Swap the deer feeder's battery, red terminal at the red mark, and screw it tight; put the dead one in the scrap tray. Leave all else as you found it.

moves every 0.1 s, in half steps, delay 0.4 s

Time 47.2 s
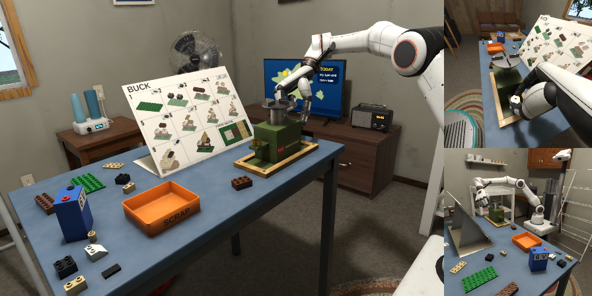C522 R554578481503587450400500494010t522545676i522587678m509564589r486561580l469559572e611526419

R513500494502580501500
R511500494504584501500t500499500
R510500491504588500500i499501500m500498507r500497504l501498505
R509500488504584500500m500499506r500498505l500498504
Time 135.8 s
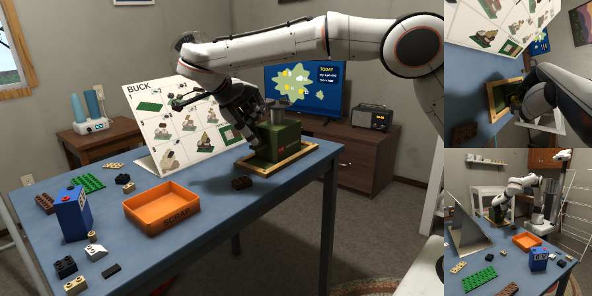C522 R517578448549587492517500598012t522542676i522590678m509561605r486557594l470555585e580518380

R503500493500454500500i502486496m500500495r500500496l501501496
R504500491499436502500m500500495r500500496l501501496
R504500489501424503500t499513497i502486496m500500496r500500496
R507500488500418504500m500500496r500501496l500501497
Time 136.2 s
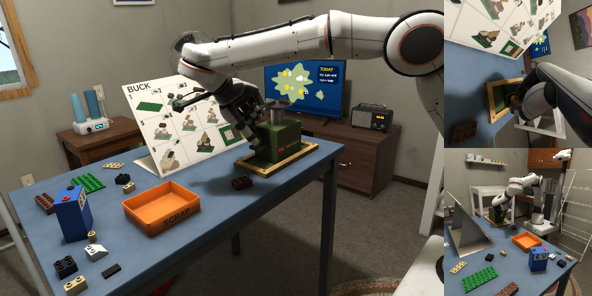C522 R517578448550586493513500599010t522543676i522588678m509562603r486557592l470555583e581517380

R509500488500416504500m500500496r500501496l500501497
R510500491500414504500m500500496r500501496l500501497
R512500492500422506500m500500496r500501496l500501497
R511500494500438506500
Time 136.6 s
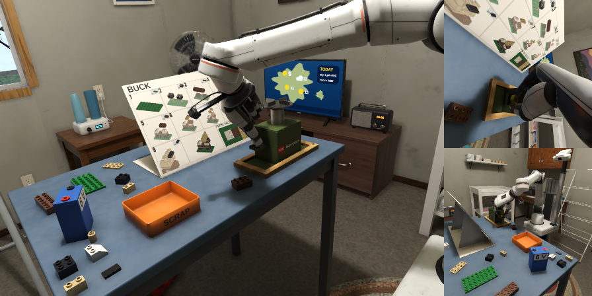C522 R517578448550586511477501597009t523544676i522588678m509562598r486557587l470556578e597509372

R508500497499452504500m499501497r499502498l500501498
R507500498499458504500
R507500498499458504500
R509500499499458504500m500501500r500502499
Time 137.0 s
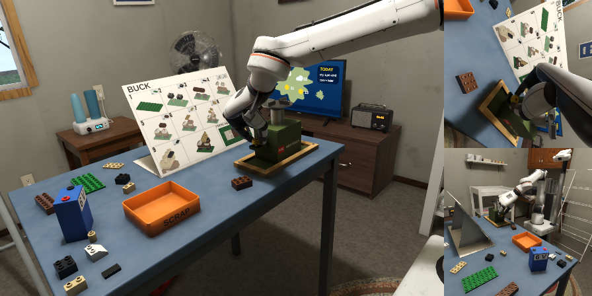C522 R518578447532586540421501561009t523545676i522588678m510562592r486558582l470558574e620504364

R506500500499460502500
R506500500499464502500
R506500500499466502500
R506500502499468502500
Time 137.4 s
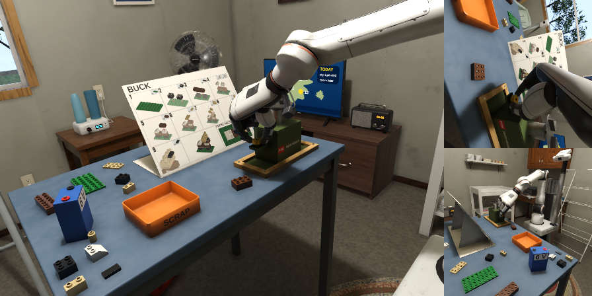C522 R518578447518586547406501534010t522545676i522588678m509563589r486560580l469559572e629504359

R504500501499480502500
hold
hold
hold
